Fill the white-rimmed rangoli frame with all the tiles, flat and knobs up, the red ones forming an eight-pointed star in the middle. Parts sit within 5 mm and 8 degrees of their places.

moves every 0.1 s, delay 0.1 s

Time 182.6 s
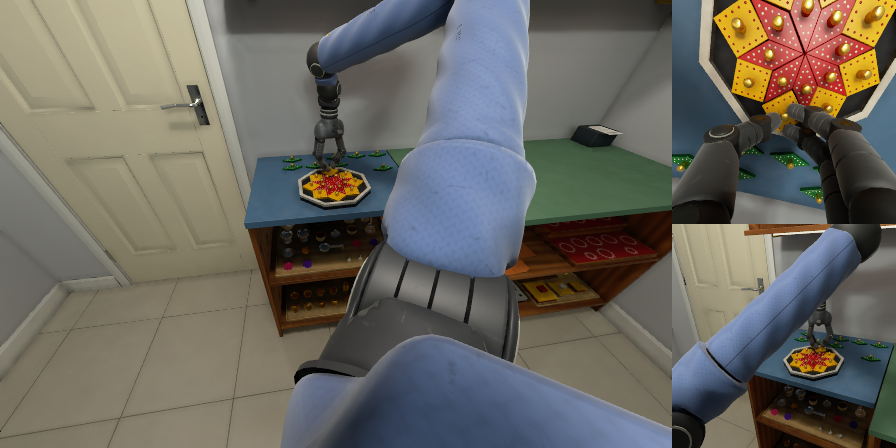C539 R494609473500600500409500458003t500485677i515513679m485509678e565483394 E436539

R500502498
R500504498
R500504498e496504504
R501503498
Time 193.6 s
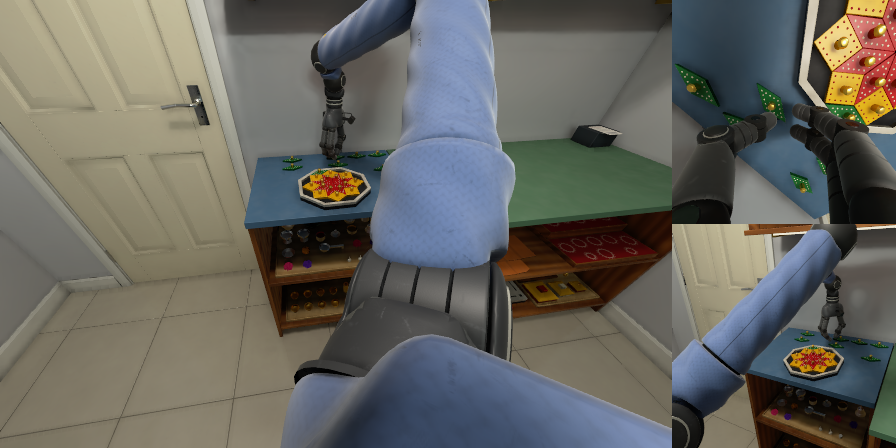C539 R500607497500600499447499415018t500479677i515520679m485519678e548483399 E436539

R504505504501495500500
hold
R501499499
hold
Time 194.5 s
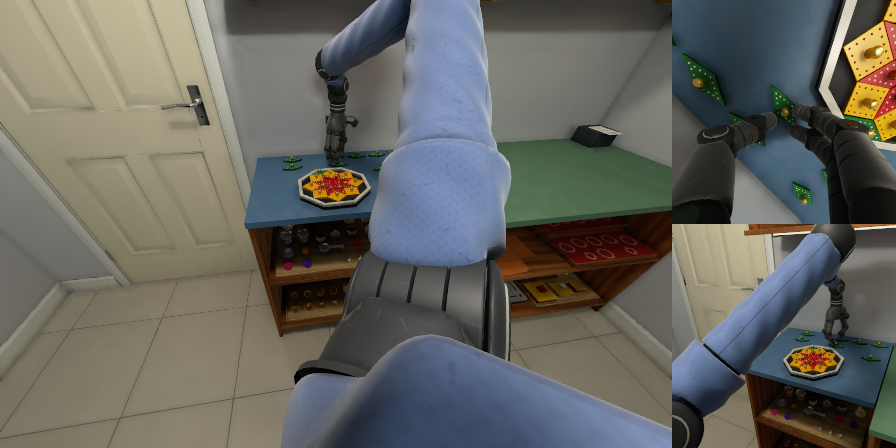C539 R502612500500600500454500411018t500479677i515520679m485519678e547486401 E436539

R500506499i500493499m500495500
R500503498t500506500i500493500m500494500
R500501498t500506500i500494500m500494500
R500500499t500501500i500500499m500494500
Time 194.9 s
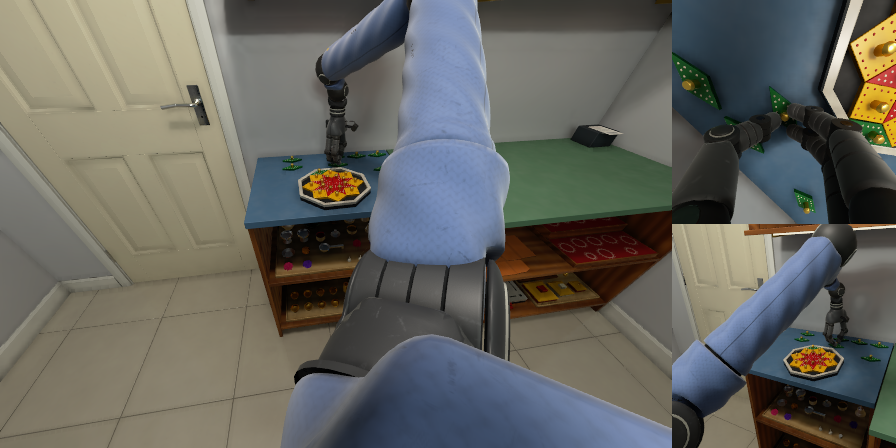C539 R502615500500600500453500412005t500485677i515513679m485513678e547488402 E436539

R501502499t500500499i500500499m500494500
R501503499t500505498i500494498m500498499
Rt500506498i500494499m500500499
R501503499m500501499
hold
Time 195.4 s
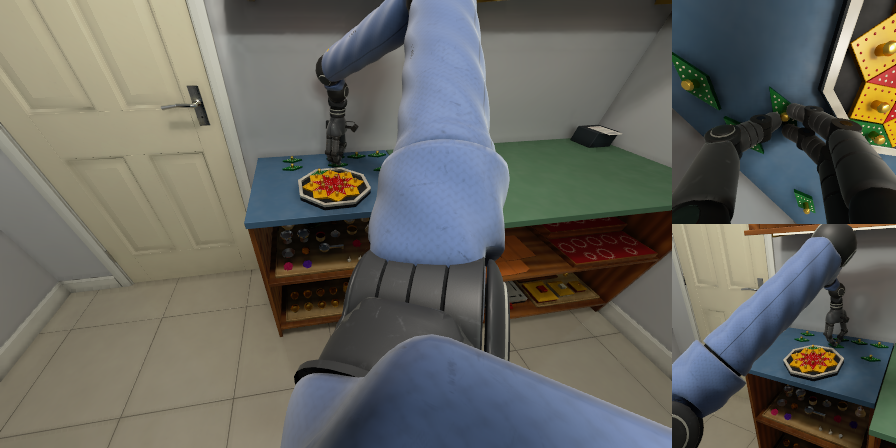C539 R502616500500600500453500412002t500486677i515512678m485508678e547488403 E436539

hold
R501496499
R501489497
R501479492501503500500
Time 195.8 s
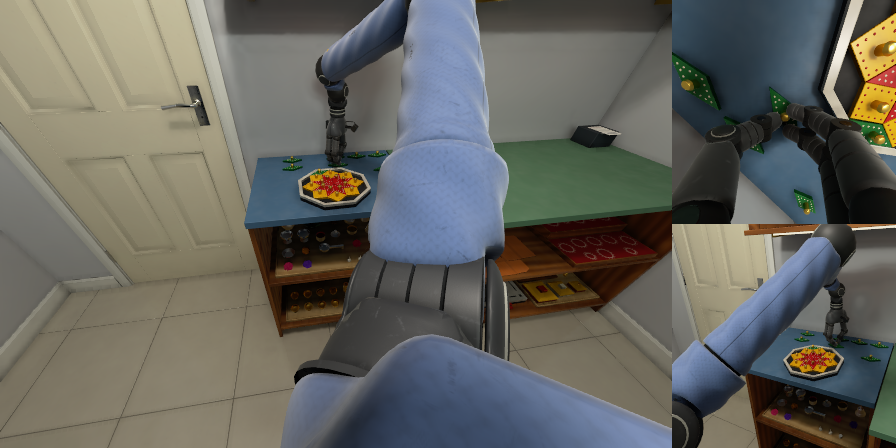C539 R502615500500600499453499412002t500486677i515513679m485509677e547488403 E436539

R501471484501507500500
R502473471500511500500e510479485
R503481460499514500500e517480482
R503490459499514500500e528495488
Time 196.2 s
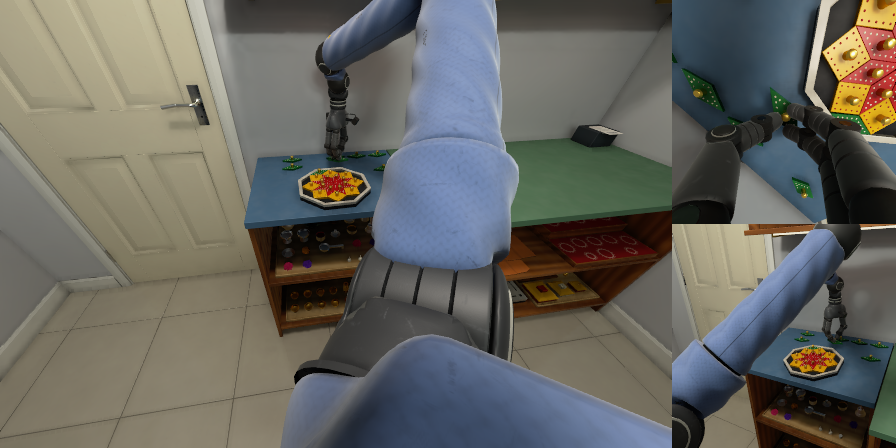C539 R502607494500600500445500416002t500486677i515513679m485509677e552481397 E436539

R503498465499513500500
R502507476499510500500
R501510486499506500500
R501509494
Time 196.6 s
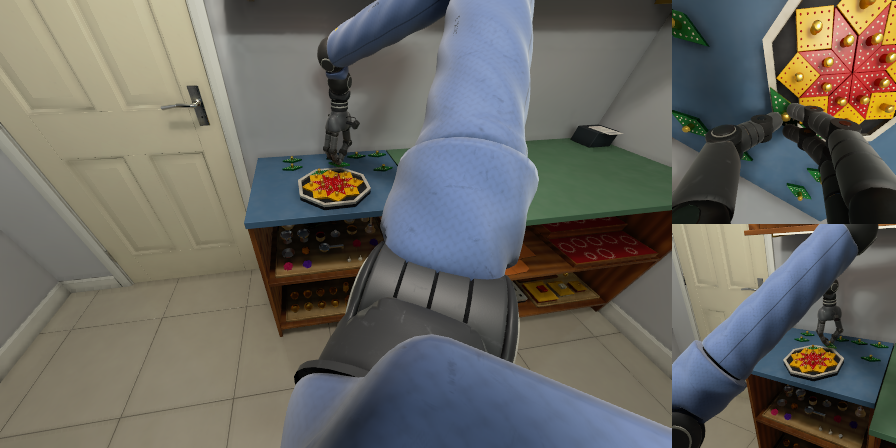C539 R503606480500600501431500428002t500487677i515513679m485509677e563479392 E436539

R501505497
R500502498
hold
hold
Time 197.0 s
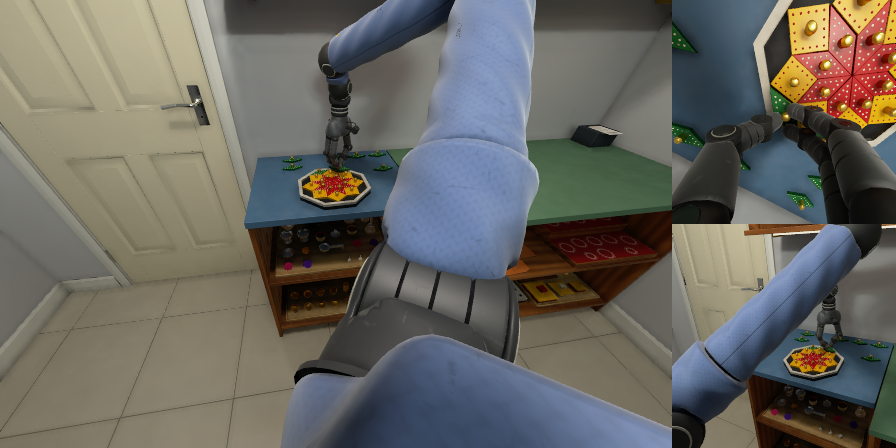C539 R503609478500600500429500429002t500487677i515513679m485509677e565481393 E436539

R501499499
hold
hold
hold
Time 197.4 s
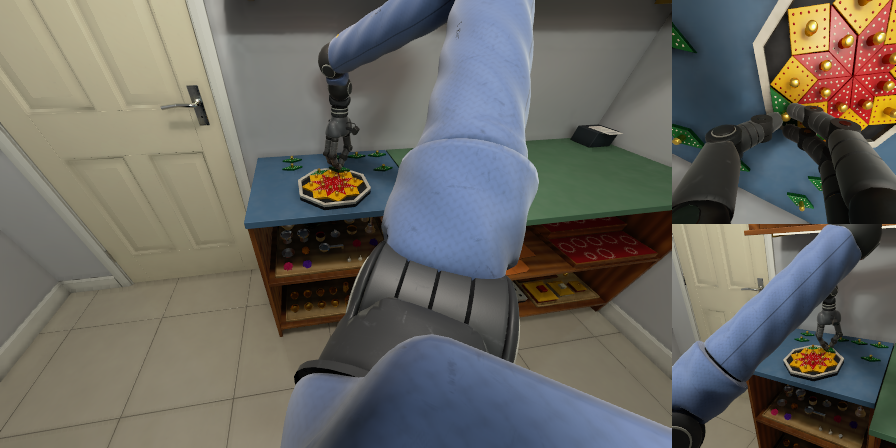C539 R503609478500600500429500429002t500487677i515513679m485509677e565481393 E436539

R501498499500501500500
R501499499
R501502499
R501504499
R501505499
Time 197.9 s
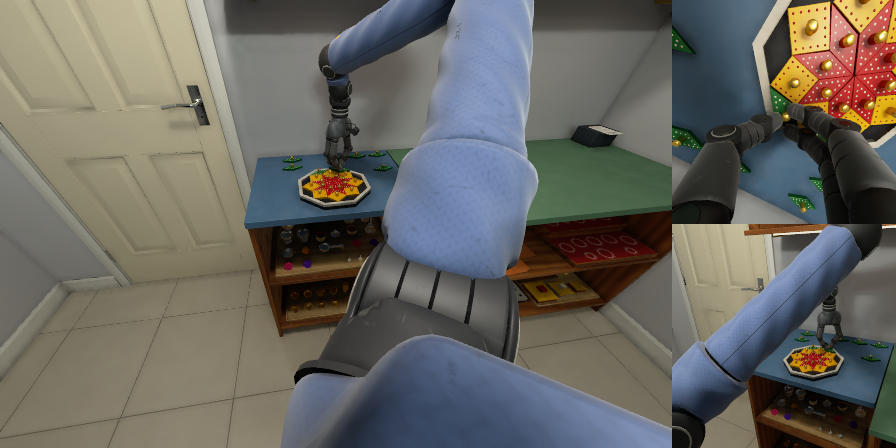C539 R504610479500600499429500430002t500487677i515513679m485509677e565481393 E436539

R500505499
hold
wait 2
Rt500502499i500497499
R501498498t500499500i500499500
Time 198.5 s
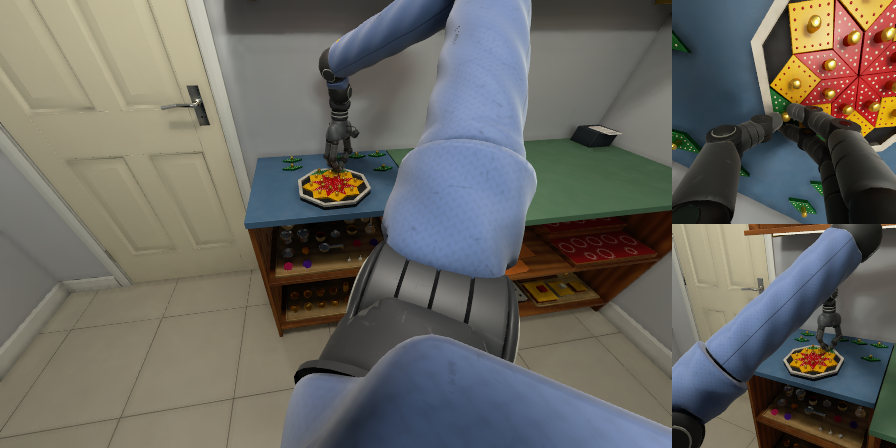C539 R503612479500600500429500430002t500487677i515513679m485509677e565483394 E436539

R501497498t500498500i500502500m500502500
R500496499t500499500i500501500m500501500
R500492499t500499500i500502500m500502500
R501488499t500498500i500503500m500503500
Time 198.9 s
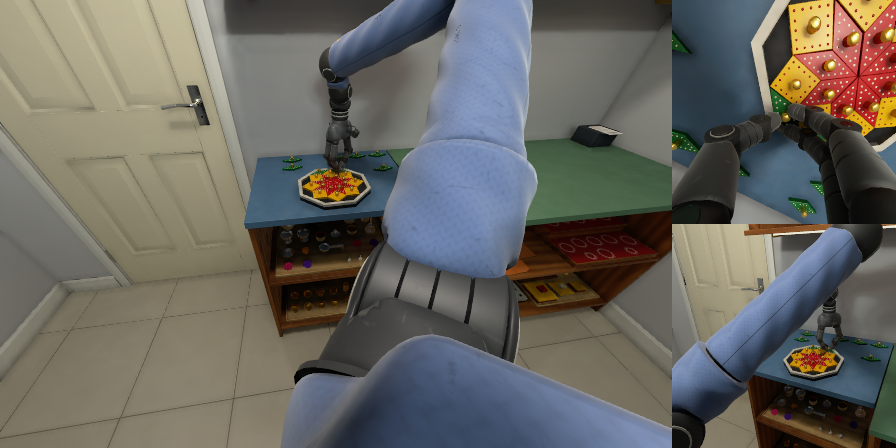C539 R504612479500600499429500430005t500485677i515514679m485510677e565482394 E436539

R503485501t500494499i500506499m500508500
R506485504500498500500
R511488511500496500500m500506501
R517493518500495500500i500501500
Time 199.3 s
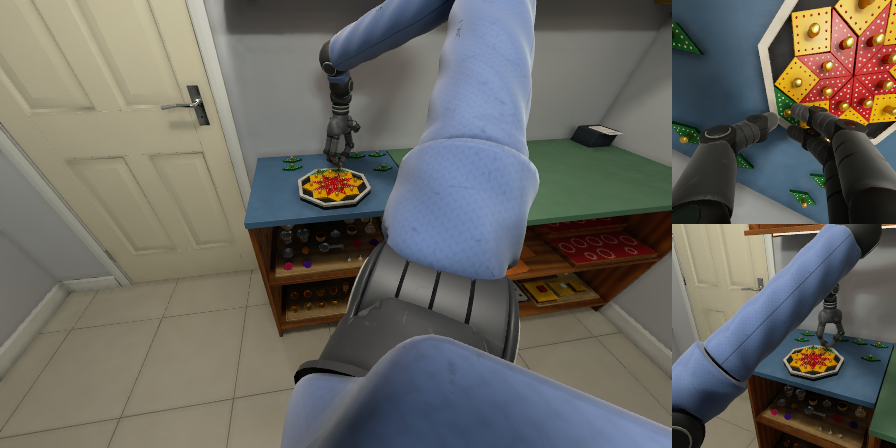C539 R505607480500600500430500429015t500480677i515519678m485516677e565480392 E436539

R525497525501494500500
R530498530501494500500m500501500
R533497534501494500500
R534498536501494500500
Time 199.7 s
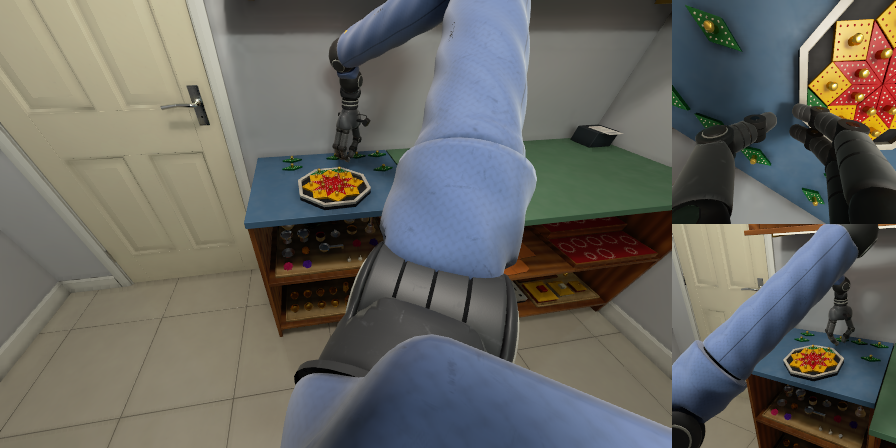C539 R514605490500600500436499423018t500479676i515520678m485519678e562480393 E436539

R535498536501494499500
R536498536501494499500
R535498536501494500500
R535498536501494500500
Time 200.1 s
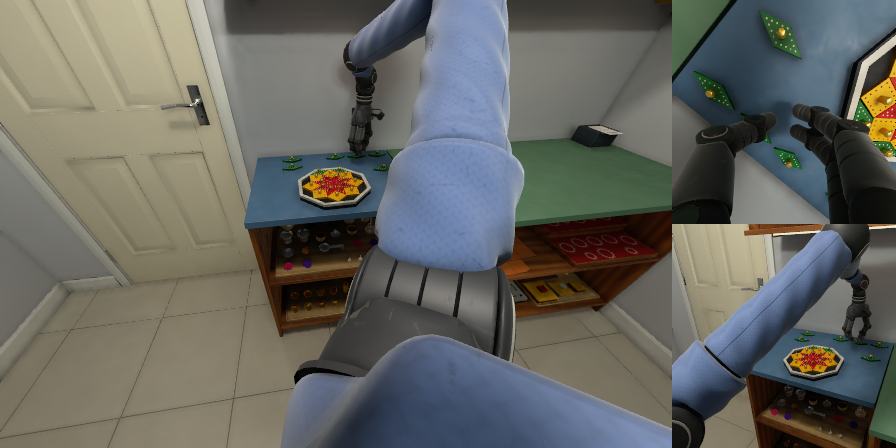C539 R529605506500600499443499418018t500479676i515520678m485519678e556485398 E436539

R533500533501494499500
R529503529501494499500
R522508522501494500500
R516510515501495500500
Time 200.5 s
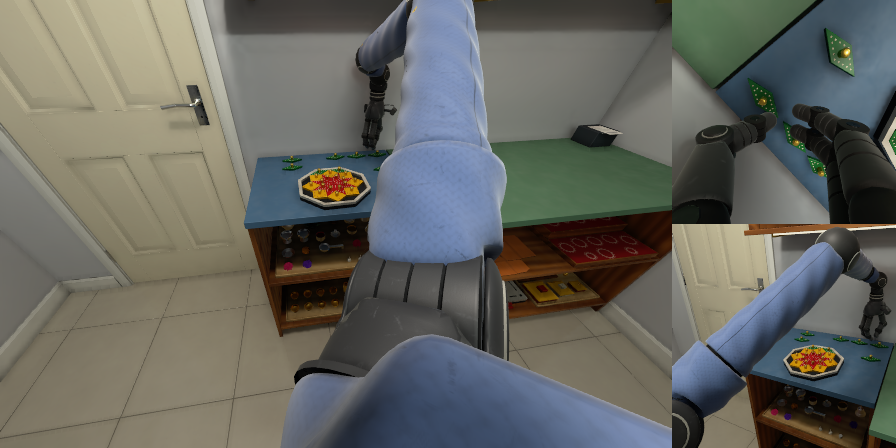C539 R544607522500600499451499413018t500479676i515520678m485519678e546496406 E436539

R509508507502497500500
R504505503
R501501500501499500500
hold
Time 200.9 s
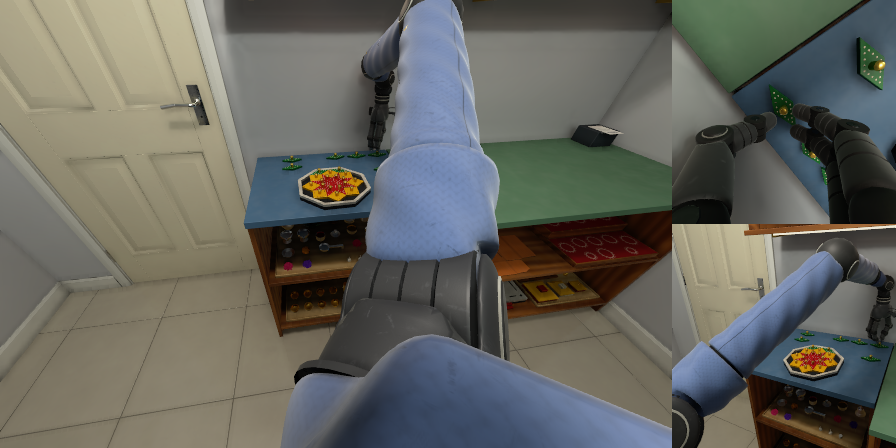C540 R547610525500600500455499411018t500479676i515520678m485519678e546499408 E436539

R500498498
hold
hold
hold
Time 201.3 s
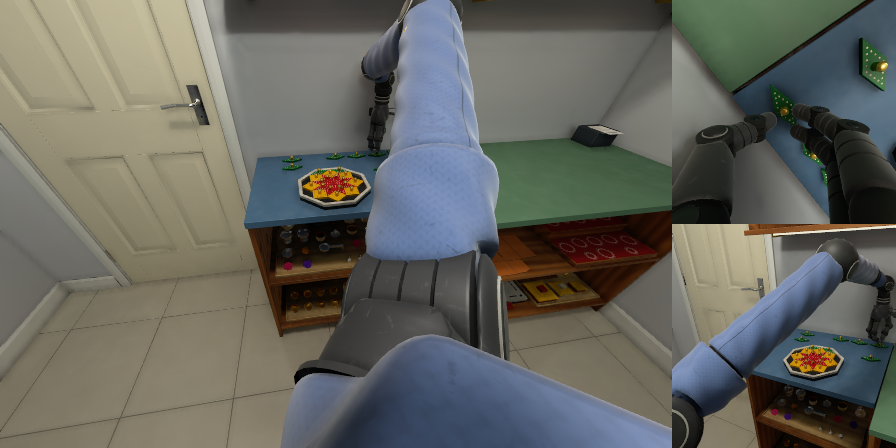C539 R547611525500600500455500411018t500479676i515520678m485519678e546499408 E436539

hold
hold
R499498498
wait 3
R500503498
R501507499500501500500t500504500i500495500m500496500
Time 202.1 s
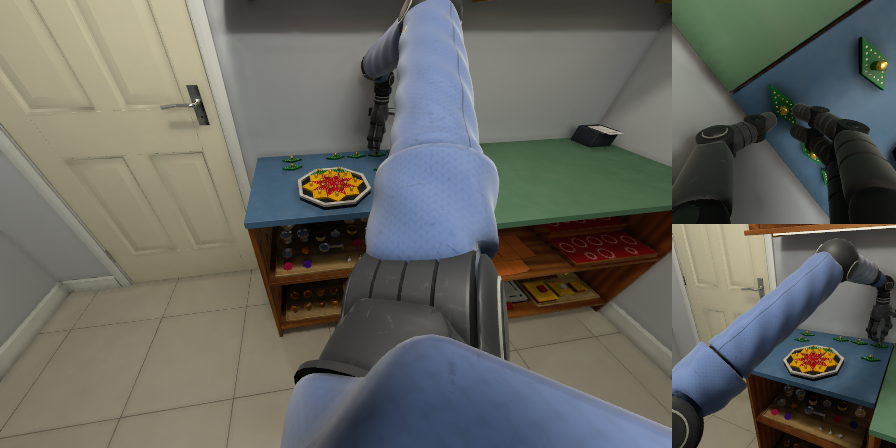C539 R547611525500600500455500411018t500479676i515520678m485519678e546499408 E436539

R501509499m500495500
R500507499t500504500i500494500
R500504498t500504500i500494500m500495500
R501501498t500504500i500494500m500495500
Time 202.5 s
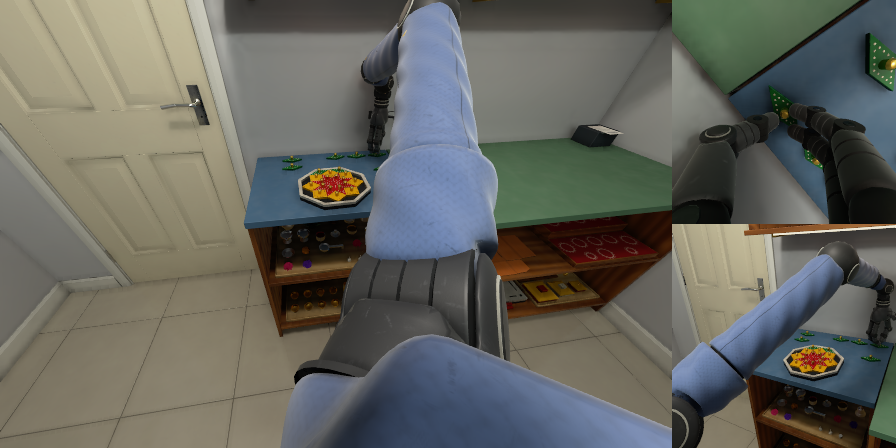C540 R547614526500600499454499411010t500483676i515515678m485515678e546501409 E436539

R501500498t500504500i500494499m500495500
R500501498t500499500i500500499m500495500
R500502498t500501500i500497499m500499500
R500502498t500503498i500496498m500499499
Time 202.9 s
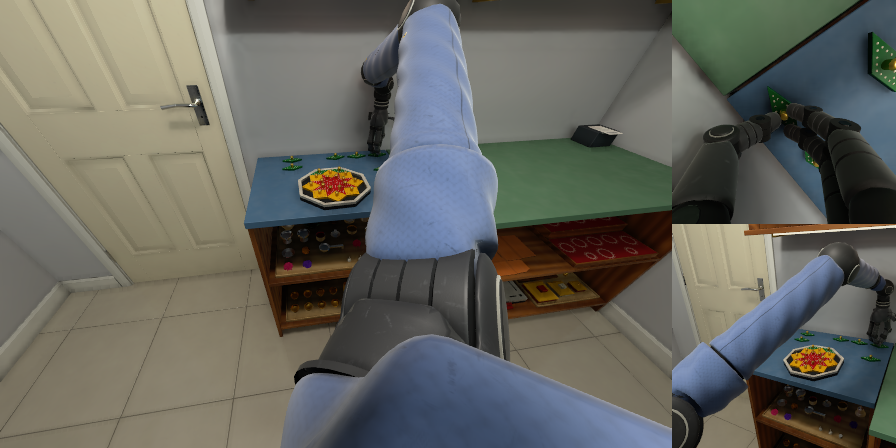C539 R547615526500600500454500411004t500485677i515512679m485510678e547501409 E436539

R501501498i500496499
hold
Rt500504499i500497500
hold
R501500498
R500495498
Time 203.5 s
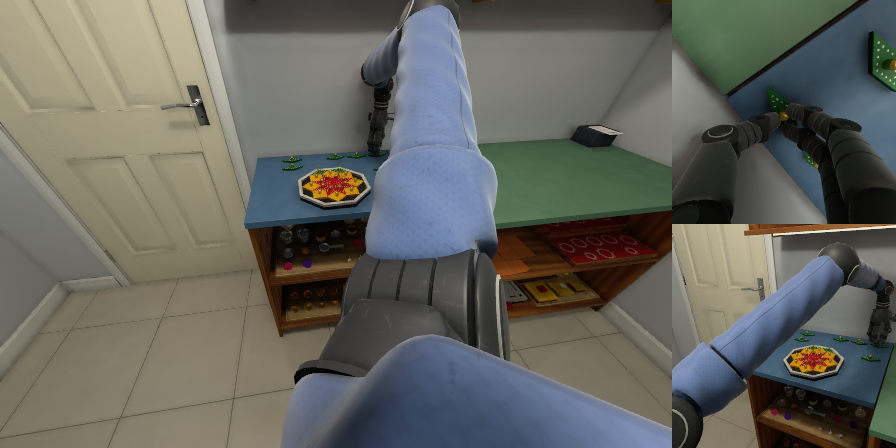C539 R547616526500600499454499411004t500484677i515512678m485509677e546502409 E436539

R500488497
R499478495501503500500
R497472491501507500500
R494473485500512500500
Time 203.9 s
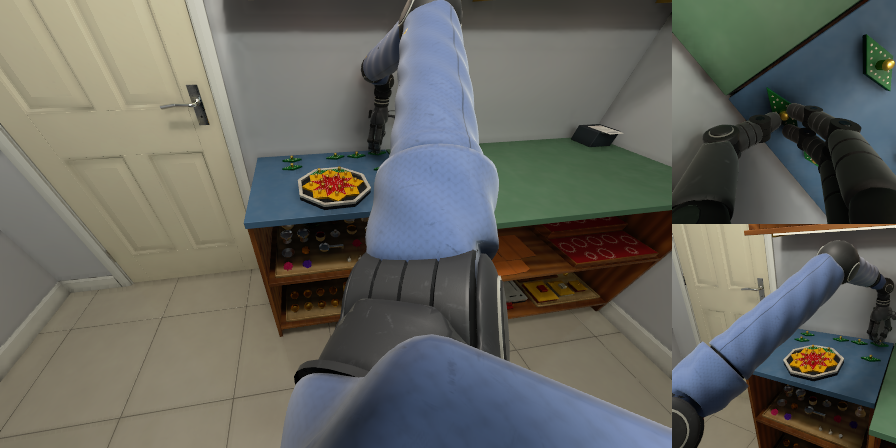C540 R547612525500600500453500412003t500485677i515513679m485509677e547499407 E436539

R491480479499515500500
R488488471499517500500e513486490
R485492465500519500500e519484487
R483494461500519500500e522485485
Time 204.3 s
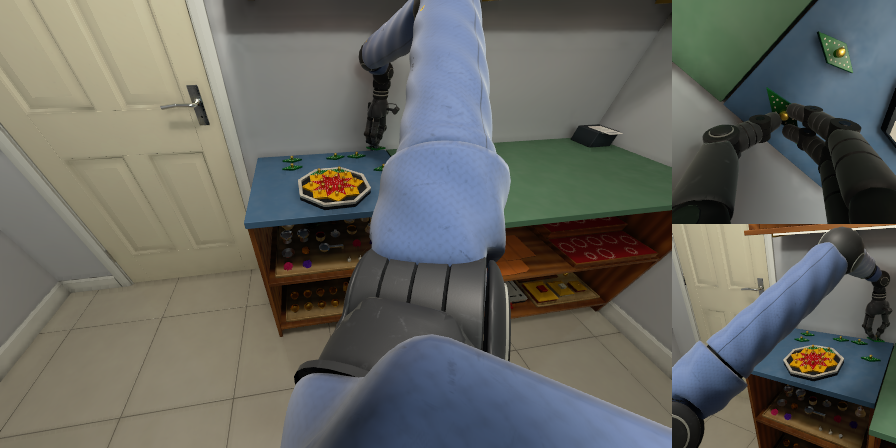C540 R543604517500600500436500423003t500485677i515513679m485509677e553491402 E436539

R482497459499519500500e523491487
R482499458499519501500e525496489
R482499459499519501500e526500490
R483498459499518500500
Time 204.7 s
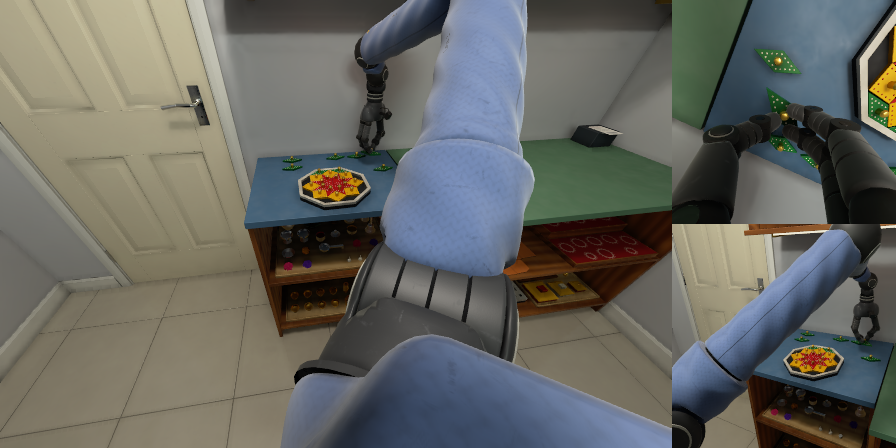C539 R536603501500600501417501444003t500485677i515513679m485509677e566483394 E436539

R482498458498518500500
R482498458498519501500
R482499459499519501500
R484499462499519500500
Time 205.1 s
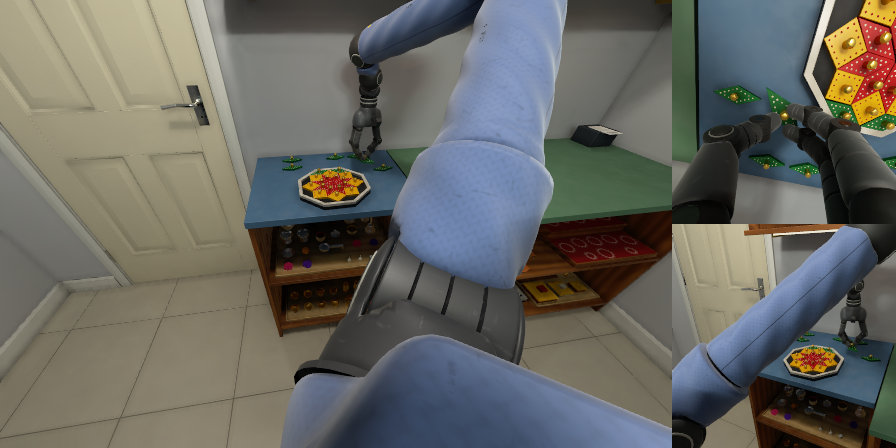C539 R527603482500600501404500472003t500485676i515513679m485509677e581483386 E436539

R485499466498518500500
R488501474499517501500
R492505481499514501500
R496509489499510500500
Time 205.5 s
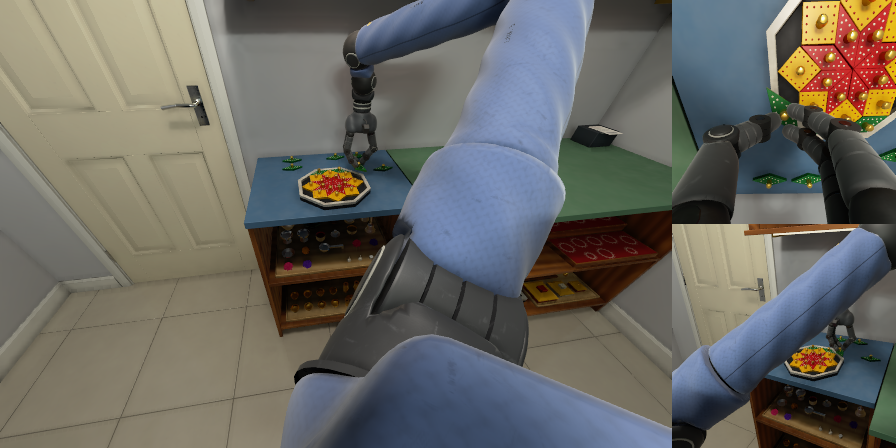C539 R521603470500600501400500495003t500485676i515513679m485509677e586484384 E436539

R498511494499506500500e499509507
R499509497
R500505498
R500501498
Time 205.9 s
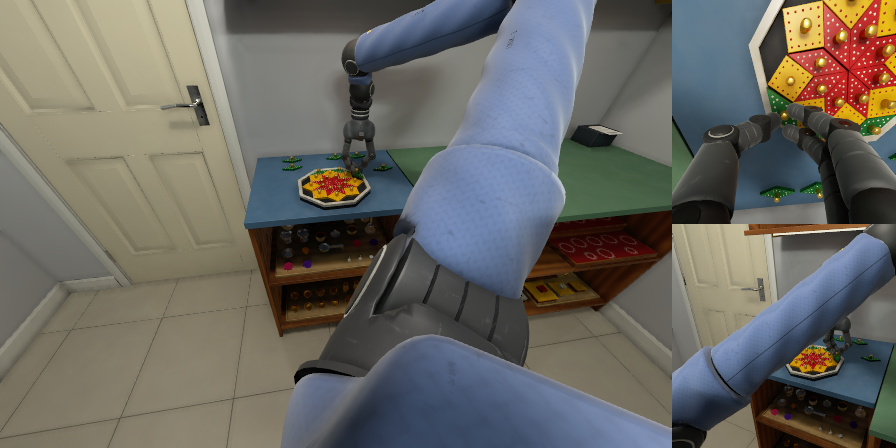C539 R520608467500600500400500505003t500485676i515513679m485509677e587487385 E436539

hold
R501498499
hold
R500499499
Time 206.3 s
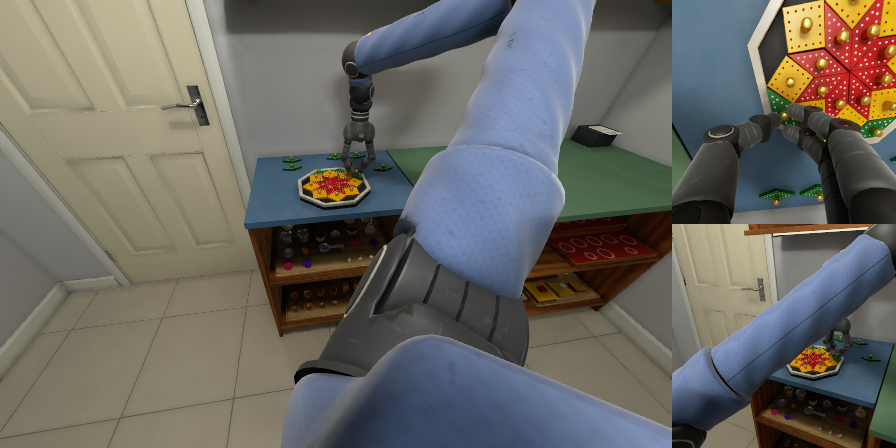C539 R520609467500600500400500505003t500485676i515513679m485509677e588487385 E436539

hold
hold
hold
R501498499500502500500
R501499499500503500500
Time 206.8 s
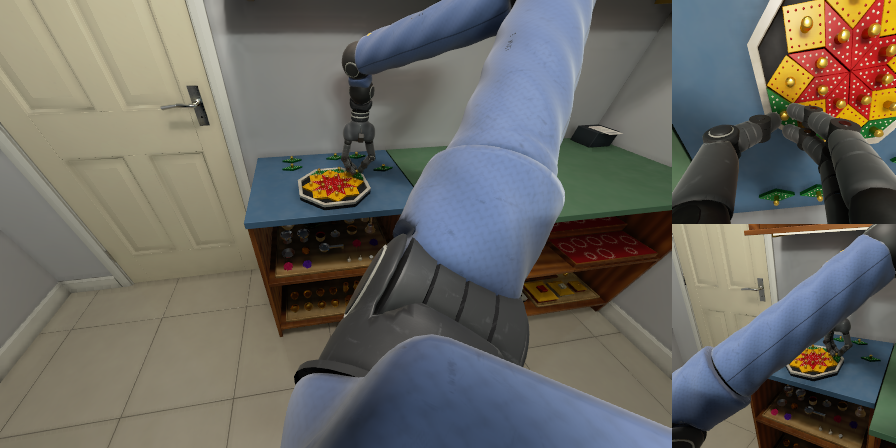C539 R520609467500600500400500505003t500485676i515513679m485509677e588487386 E436539

R501502499
R501504499
R501505499
R500505499
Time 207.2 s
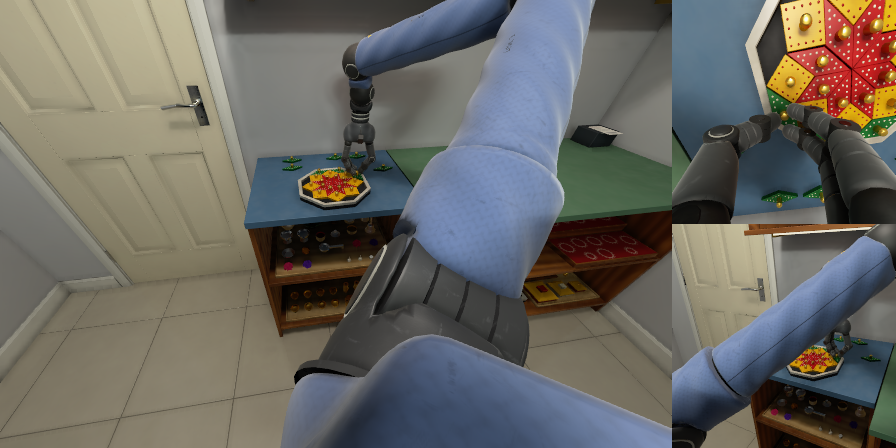C539 R520611467500600500400500507003t500485676i515513679m485509677e588488386 E436539

hold
hold
hold
Rt500502499
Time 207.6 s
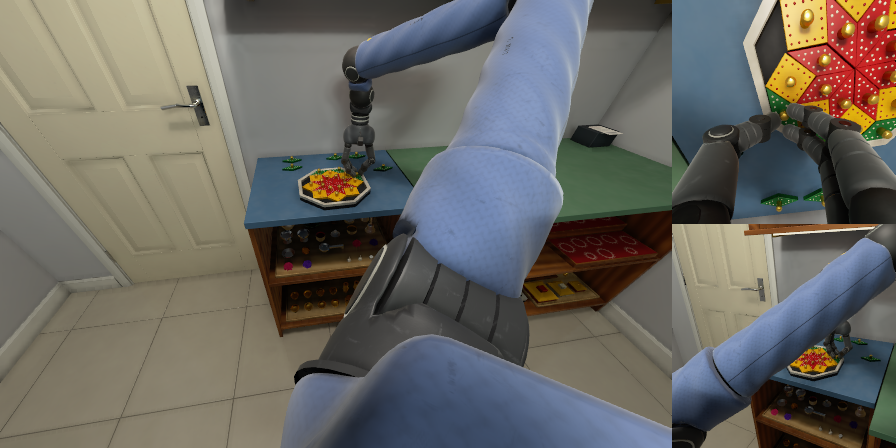C539 R520612467500600500400500507003t500485677i515513679m485509677e588489387 E436539

R501498498t500501500i500499500
R501497498t500499500i500501500m500501500
R500496499
R500492499t500498500i500502500m500502500
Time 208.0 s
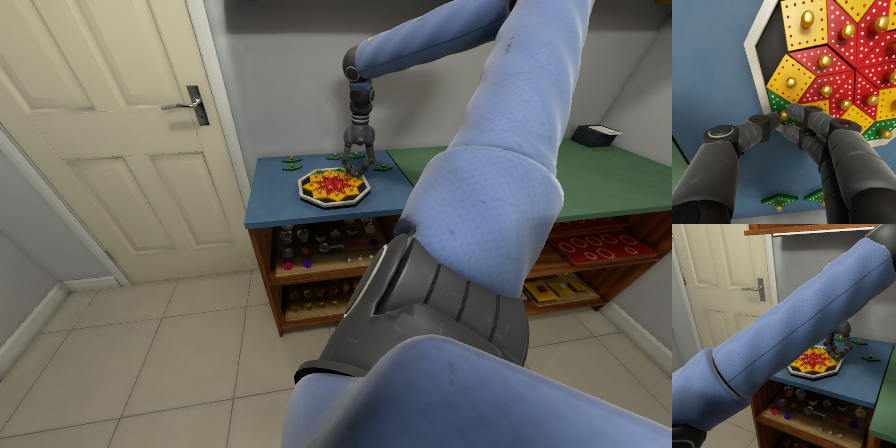C539 R520612467500600500400500507005t500484677i515514679m485509677e588489386 E436539

R500488499t500497500i500503500m500504500
R499485502500501500500t500495500i500507500m500508501
R497485507500503500500m500508501
R494489515500505500500t500498500i500503499
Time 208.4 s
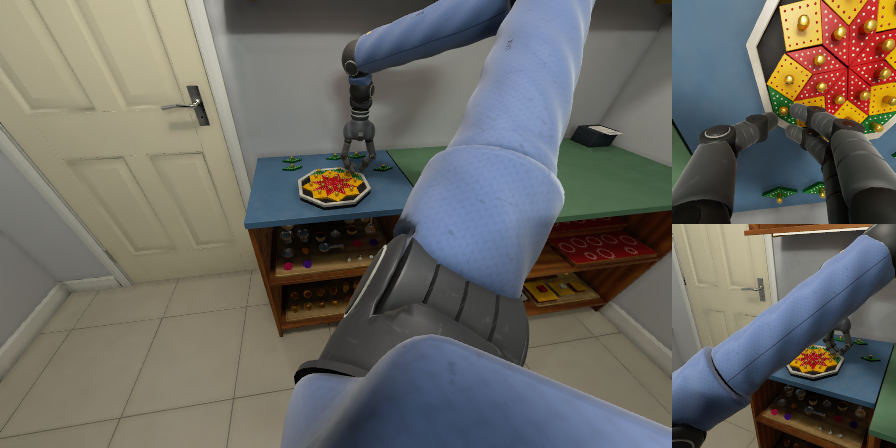C539 R520607468500600500400500508014t500480677i515518679m485515678e587488386 E436539

R492493523500507500500m500503500
R487496532500507500500m500502500
R485498538500507500500
R486499537501506500500e471521526
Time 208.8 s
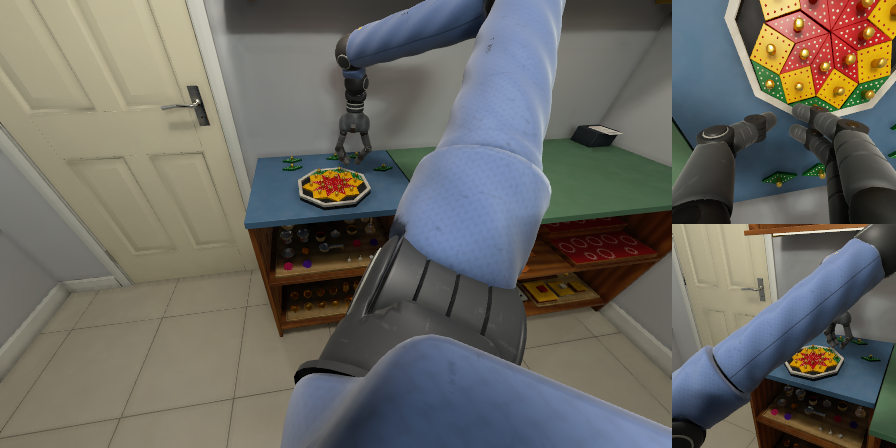C539 R515605480500600499402500518018t500479677i515519678m485519678e580490391 E436539

R488499532501505500500
R489498528501505500500
R489497527501505500500
R489498527501504500500
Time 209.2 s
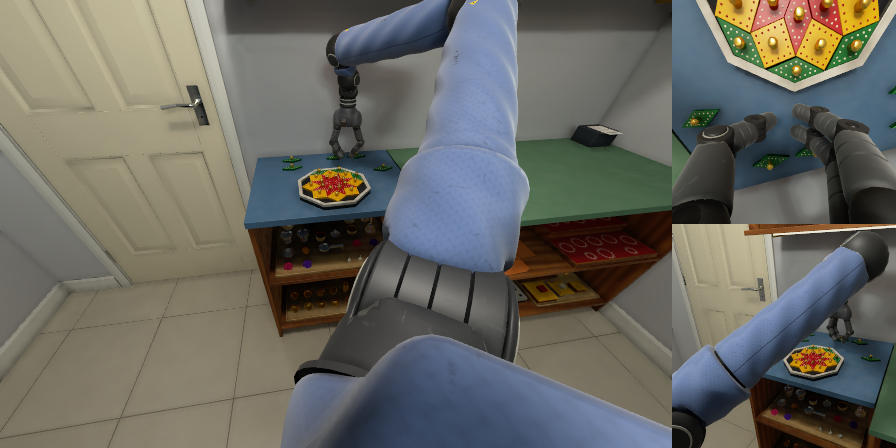C539 R510605495500600499404501527018t500479677i515519678m485519678e564496401 E436539

R489498526501504500500
R490499526501504500500
R491499526502505501500e462504512
R490500525502505501500e460502510
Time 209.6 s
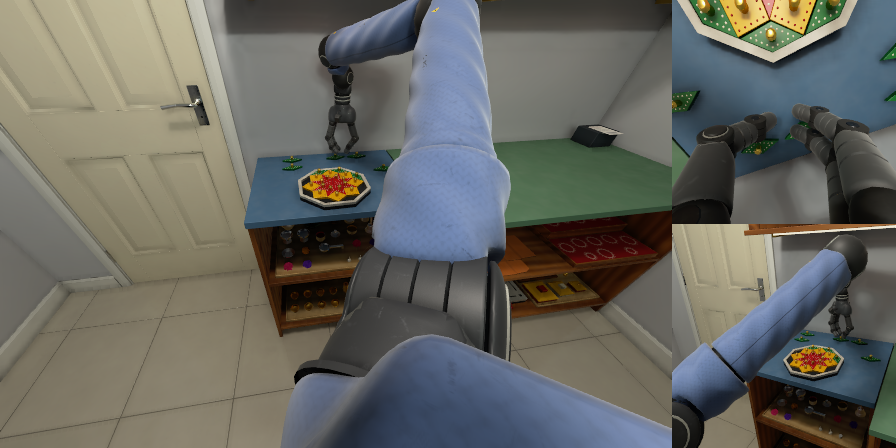C539 R506606505500600499405501532018t500479677i515519678m485520678e553497405 E436539

R490501524501505500500e457505510
R491506521501505500500e463513512
R493510517501505500500
R497509511501504501500
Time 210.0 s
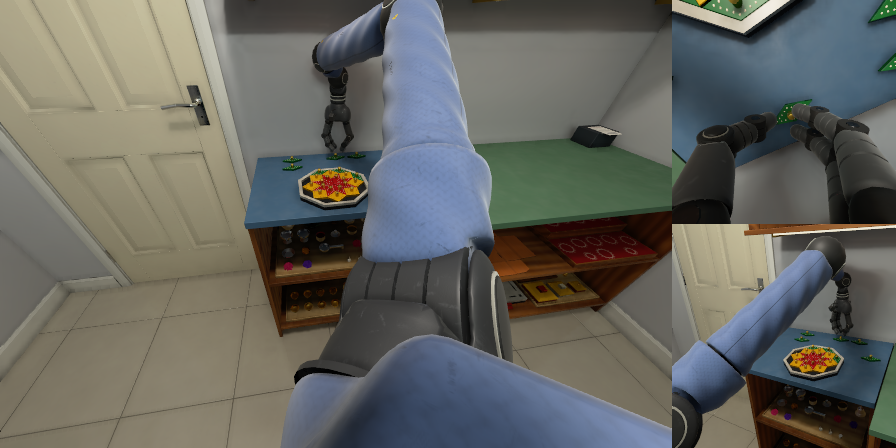C539 R502608516500600499408501539018t500479677i515519678m485520678e537497409 E436539

R498504505
R499500500
R500499498501500500500
hold
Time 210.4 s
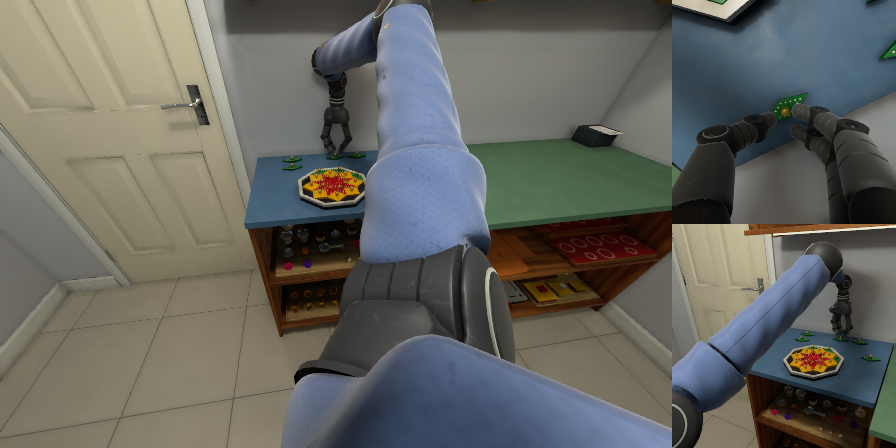C539 R501611518500600499409500542018t500479677i515519678m485520678e534501410 E436539

hold
R501498499
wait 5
R501498498
hold
hold
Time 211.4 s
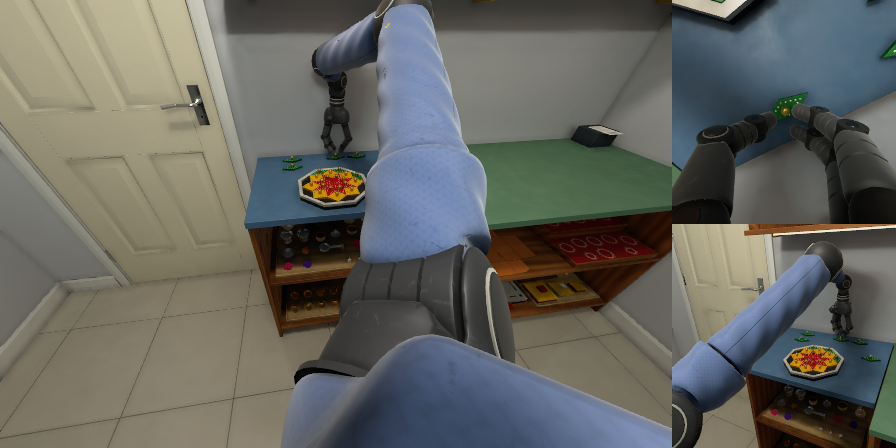C539 R501611518500600500409500542018t500479677i515519678m485520678e534501410 E436539

hold
R500503498
R500507498t500505500i500496500m500496500
R501509498t500506500i500495500m500495500
R500507498t500506500i500495500m500495500
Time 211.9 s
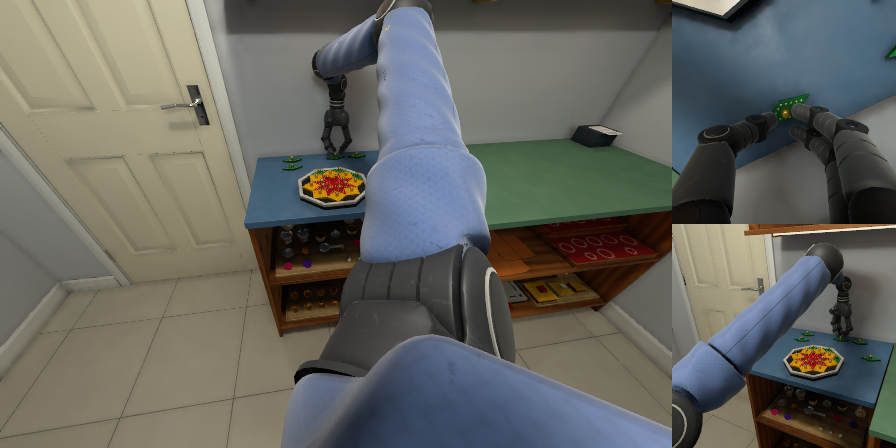C539 R501613518500600500409500542014t500481677i515518678m485518678e534502411 E436539

R500503498t500506500i500495500m500495500
R500500498t500506500i500495500m500495500
R500500498t500500499i500499500m500495500
R500501498t500499499i500500499m500495500
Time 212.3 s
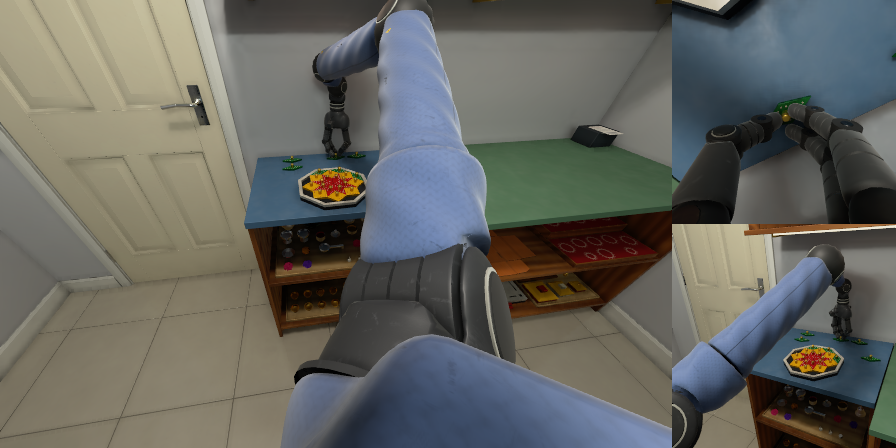C539 R501615518500600500409500542004t500487677i515514679m485512678e535503411 E436539

R500502499t500503499i500497499m500499500
R500502499t500506499i500496499m500499499
Rm500500499
Rt500505499
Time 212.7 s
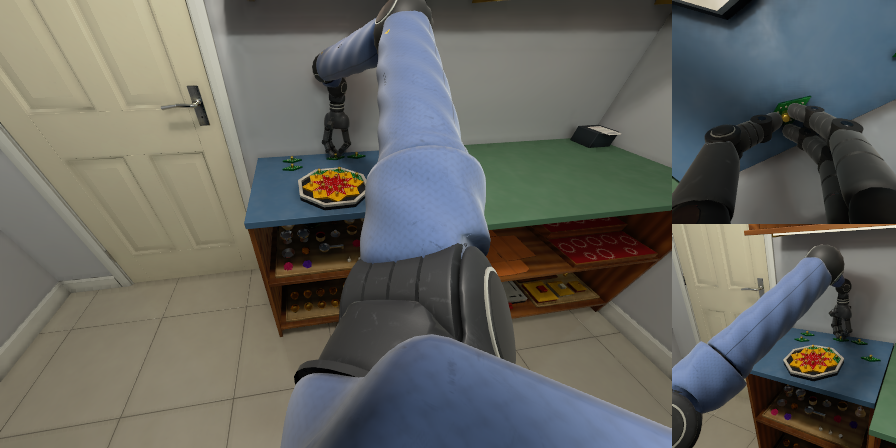C539 R501616519500600500409500542002t500487677i515514679m485509677e535503412 E436539

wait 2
R500496498
R500489498
R499479495500497500500
R497472491500493500500
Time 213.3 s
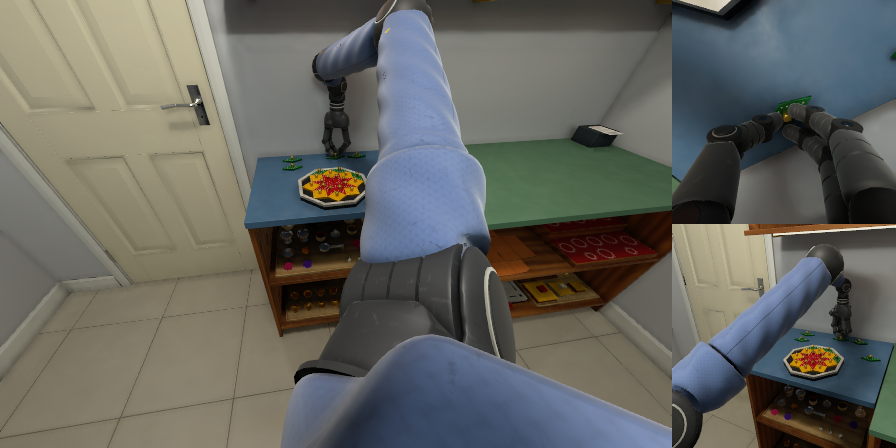C540 R501614518500600500409500542002t500488677i515515679m485509677e535502411 E436539

R494473484501489500500
R491480478501486500500
R487487470500484500500
R483492465499483500500
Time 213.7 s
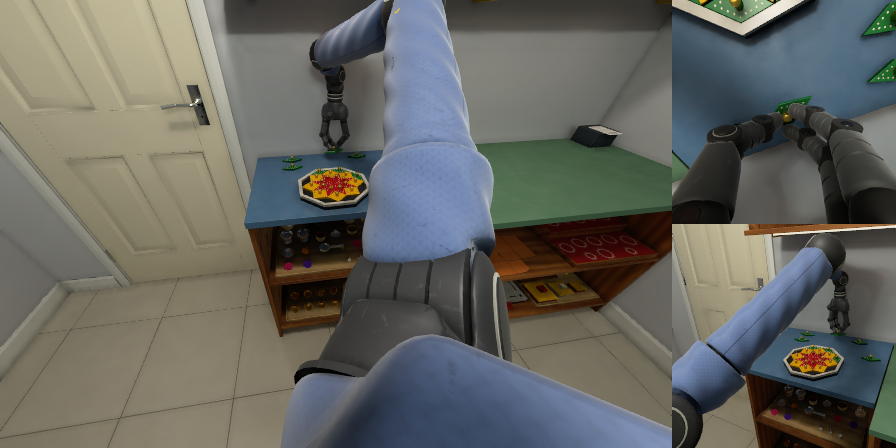C539 R499605513500600501404500528001t500488677i515515679m485509677e538494407 E436539

R481495460499482500500
R481497458499482500500
R481498457500483500500
R480498458500483500500e507488491
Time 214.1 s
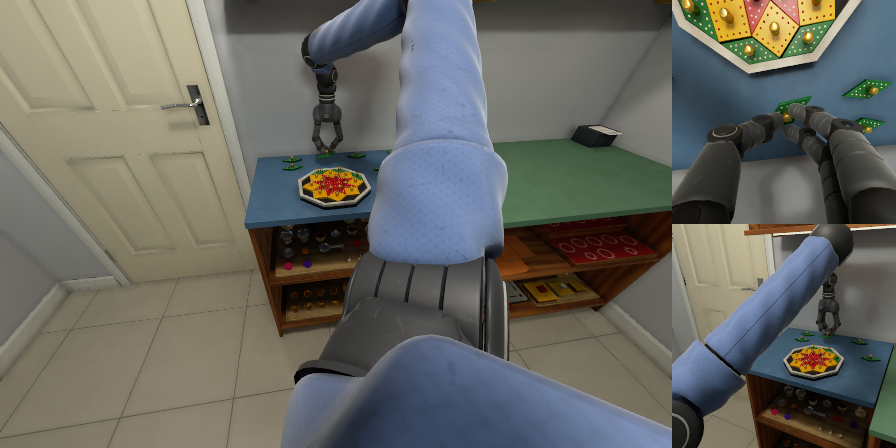C539 R491603497500600500400500502001t500488677i515515679m485509677e546487402 E436539

R480498458499483500500
R480497457499483500500
R480498458499482500500
R481498459499482500500
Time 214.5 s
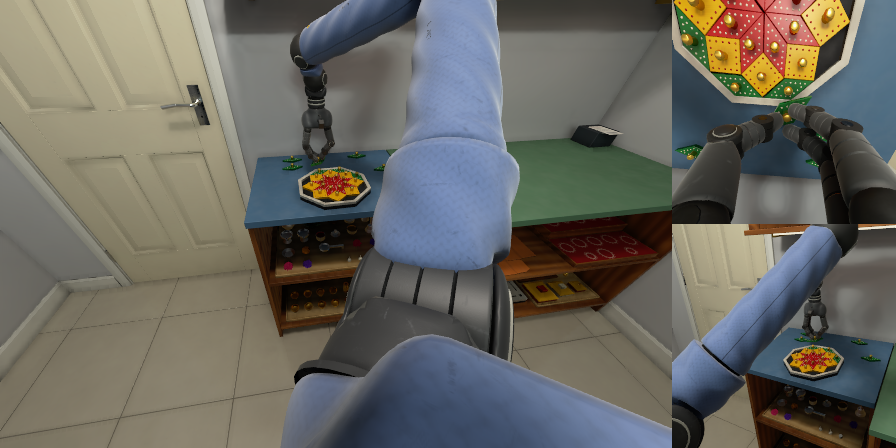C539 R483603480500600501403501477001t500488677i515515679m485509677e551480397 E436539

R482498461499482501500
R484499465499483501500
R487501473499485500500
R491505481500487500500
